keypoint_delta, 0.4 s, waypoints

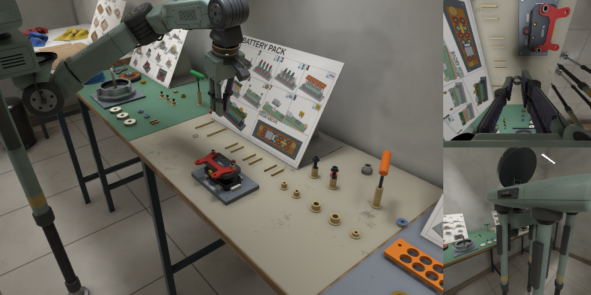R -22 393 862, -12 98 16, -81 0 -58, 16. Base. Camera 572, -3 52 86, 100 5 0

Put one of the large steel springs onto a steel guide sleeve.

R519512396497499495507500503 B500500500
